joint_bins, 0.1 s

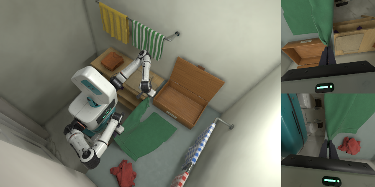R joints 122 17 -97 125 -59 87 20, 255 -75 1017, -3 -21 -98, 99 -15 0, 8. L joints 147 58 -116 125 115 -111 -36, 317 331 1117, 3 35 -94, -100 7 0, 3. Torso joints 355. Base. Camera 583 -324 2303, -24 45 -86, 84 54 5

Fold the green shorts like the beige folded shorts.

125 128 125 127 124 127 126 10 124 130 126 126 122 130 125 3 128 128 128 128
